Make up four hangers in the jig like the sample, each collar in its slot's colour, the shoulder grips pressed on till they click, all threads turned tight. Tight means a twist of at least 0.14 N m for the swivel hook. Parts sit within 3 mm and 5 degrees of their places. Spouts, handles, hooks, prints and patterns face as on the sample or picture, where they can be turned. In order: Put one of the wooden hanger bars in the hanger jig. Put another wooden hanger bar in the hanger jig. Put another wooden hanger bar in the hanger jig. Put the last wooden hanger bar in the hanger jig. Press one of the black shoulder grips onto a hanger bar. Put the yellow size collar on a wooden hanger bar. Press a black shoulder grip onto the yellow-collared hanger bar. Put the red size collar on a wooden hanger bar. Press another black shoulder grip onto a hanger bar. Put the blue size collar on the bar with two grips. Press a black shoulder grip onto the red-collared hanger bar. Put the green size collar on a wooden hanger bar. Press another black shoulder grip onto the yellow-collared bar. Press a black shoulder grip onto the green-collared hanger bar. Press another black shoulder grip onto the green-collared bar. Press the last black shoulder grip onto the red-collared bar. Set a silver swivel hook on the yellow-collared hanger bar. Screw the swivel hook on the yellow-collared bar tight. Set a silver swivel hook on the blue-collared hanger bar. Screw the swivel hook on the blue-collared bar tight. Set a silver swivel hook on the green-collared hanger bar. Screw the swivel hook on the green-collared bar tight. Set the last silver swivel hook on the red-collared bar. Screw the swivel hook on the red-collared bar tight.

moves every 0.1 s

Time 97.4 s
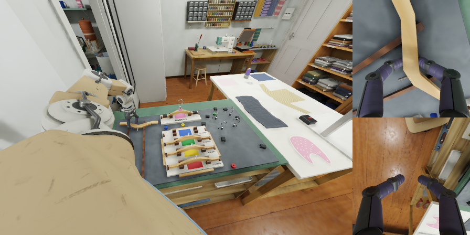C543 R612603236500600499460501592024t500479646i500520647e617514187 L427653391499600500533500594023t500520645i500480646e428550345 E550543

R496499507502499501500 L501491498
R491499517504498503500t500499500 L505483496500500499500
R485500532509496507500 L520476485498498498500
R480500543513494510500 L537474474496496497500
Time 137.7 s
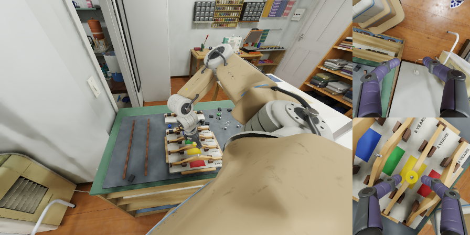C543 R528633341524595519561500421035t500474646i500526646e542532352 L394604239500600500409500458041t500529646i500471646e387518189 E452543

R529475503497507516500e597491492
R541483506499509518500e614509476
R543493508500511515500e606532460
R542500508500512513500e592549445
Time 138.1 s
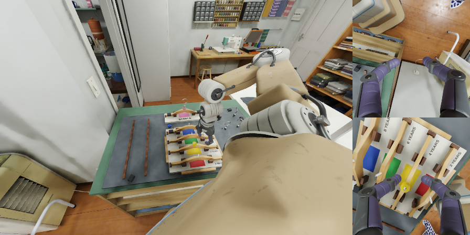C543 R541626344504599515550511414036t500474646i500526646e585536342 L394603239500600500409500458041t500529646i500471646e386518189 E452543

R545501509502513510500e573542436
R553502510503514508500e559525430
R557502508504514507500e548505429
R563502508504515507500e536493431
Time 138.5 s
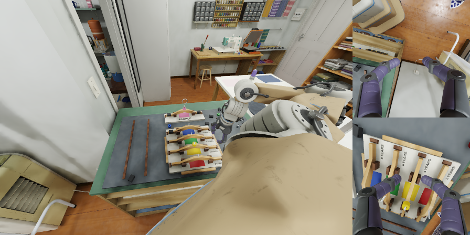C543 R560628348493598517531518407036t500473646i500526646e612549314 L394604240500600500409500458041t500529646i500471646e386519190 E452543

R568503507504516506500e527492434
R567504505503515505500e517499443
R566505501502516505500e509503454
R564506499501516504500e505503464
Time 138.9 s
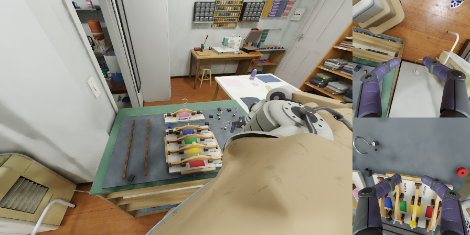C543 R587630351489597522508523403036t500473646i500526646e619547290 L394604240500600500409500458041t500529646i500471646e386519190 E452543

R565507496499517504500e502502478
R563508495497517503500e501498490
R563509494495518502500e500498502
R563511493493518501500
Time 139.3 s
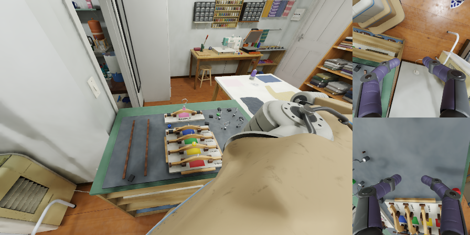C543 R615634350489597521483519403036t500473646i500526646e620547285 L394604240500600500409500458041t500529646i500471646e386519190 E452543

R560512493491518499500
R558515494487519497500
R545514496487515495500
R529511499488508493500
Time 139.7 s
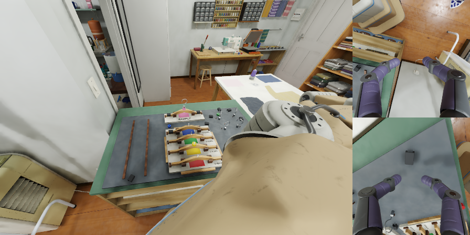C543 R637640347494600507460504409036t500473646i500526646e617547300 L393604240500600500409500458041t500529646i500471646e385519190 E452543

R514506500492503493500
hold
hold
hold
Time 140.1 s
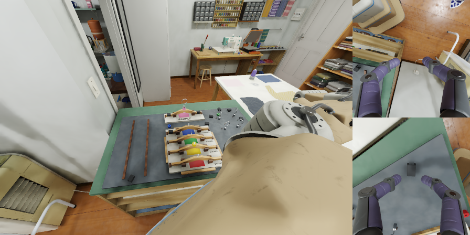C543 R641642347500600501457501409036t500473646i500526646e615547306 L393604240500600500409500458041t500529646i500471646e386519190 E452543

hold
hold
hold
R499499500
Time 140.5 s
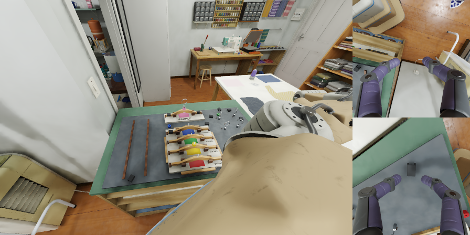C543 R641642347500600500458500409036t500473646i500526646e615547306 L393604240500600500409500458041t500529646i500471646e386519190 E452543

hold
hold
R500499498
R500504498499500500500
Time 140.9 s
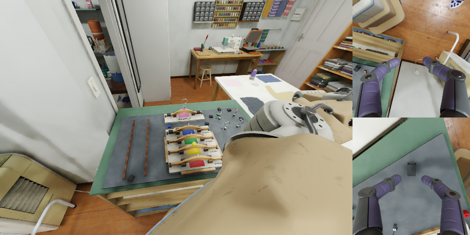C543 R641643347500600500458500409036t500473646i500526646e615547307 L393604240500600500409500458041t500529646i500471646e386519190 E452543

R500511498
R500519498500499500500
R500523498
R500519498
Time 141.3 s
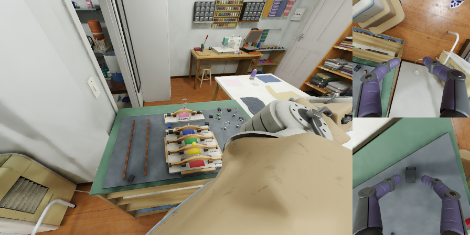C543 R641651347500600500458500409036t500473646i500526646e613552310 L393604240500600500409500458041t500529646i500471646e386519190 E452543

R500510499
R500503499
hold
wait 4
R500499497
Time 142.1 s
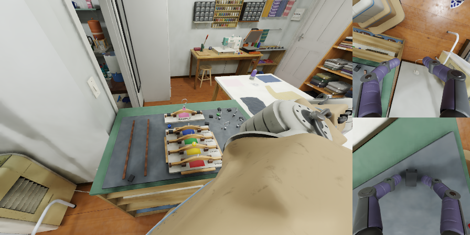C543 R641653347500600500458500409036t500473646i500526646e612554311 L393604240500600500409500458041t500529646i500471646e386519190 E452543

hold
R500498497
hold
hold
